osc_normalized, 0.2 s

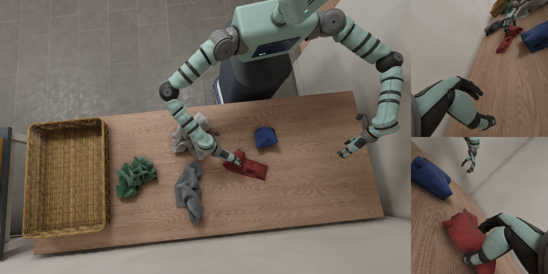R 545 -269 27, 30 32 -90, 62 65 44, 52, tips 13 10 106, 18 73 106, 4 77 105. L 608 226 151, 0 0 -100, -64 77 0, 46, tips 13 -10 105, 18 -69 106, 3 -69 106. Base. Camera 620 -420 1186, -19 3 -98, 22 98 -1

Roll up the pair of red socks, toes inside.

[0.000, -0.002, -0.002, 0.007, -0.020, -0.001, -0.17, 0.000, 0.001, -0.006, 0.000, 0.000, 0.000, 0.000, -0.006, 0.000, 0.000, 0.000, 0.000, 0.000, 0.000, 0.000, -0.14, 0.000, 0.000, 0.000, 0.000, 0.000, 0.000, 0.000, 0.000, 0.000, 0.000, 0.000, 0.000]
